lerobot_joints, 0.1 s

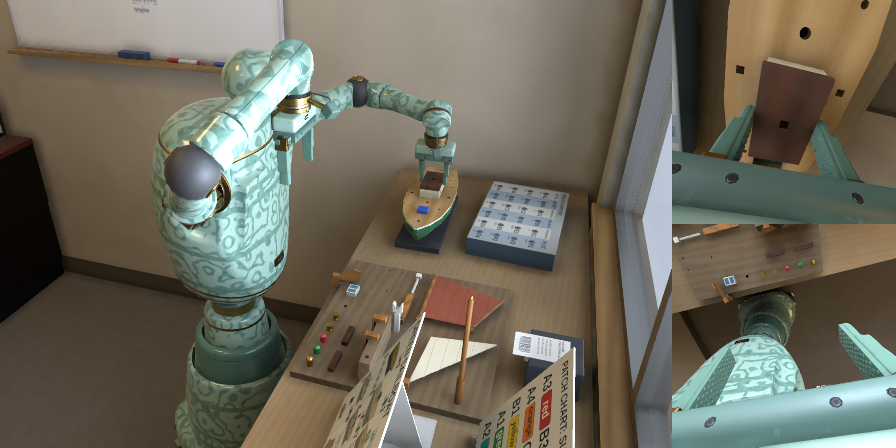R joints 148 47 -86 112 -97 143 -160, 302 -200 1279, 0 0 -100, 0 -100 0, 110. L joints 108 70 -101 98 -128 110 -98, 474 440 982, 0 11 -99, -100 -1 0, 59. Torso joints 305. Base. Camera 752 -1246 1800, -29 82 -50, 95 33 -1
{"right_j1.pos": 148.4, "right_j2.pos": 46.8, "right_j3.pos": -86.5, "right_j4.pos": 112.5, "right_j5.pos": -97.0, "right_j6.pos": 143.4, "right_j7.pos": -160.2, "right_grip.pos": 100, "left_j1.pos": 107.5, "left_j2.pos": 69.8, "left_j3.pos": -100.7, "left_j4.pos": 97.5, "left_j5.pos": -128.0, "left_j6.pos": 110.1, "left_j7.pos": -97.8, "left_grip.pos": 54, "t1.pos": 305.1, "forward.pos": 0.0, "left.pos": 0.0, "turn_left.pos": 0.0}

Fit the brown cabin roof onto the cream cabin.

{"right_j1.pos": 148.4, "right_j2.pos": 46.7, "right_j3.pos": -86.5, "right_j4.pos": 112.3, "right_j5.pos": -97.1, "right_j6.pos": 143.5, "right_j7.pos": -160.3, "right_grip.pos": 100, "left_j1.pos": 107.6, "left_j2.pos": 69.8, "left_j3.pos": -100.8, "left_j4.pos": 97.1, "left_j5.pos": -127.7, "left_j6.pos": 110.4, "left_j7.pos": -98.4, "left_grip.pos": 44, "t1.pos": 304.7, "forward.pos": 0.0, "left.pos": 0.0, "turn_left.pos": 0.0}
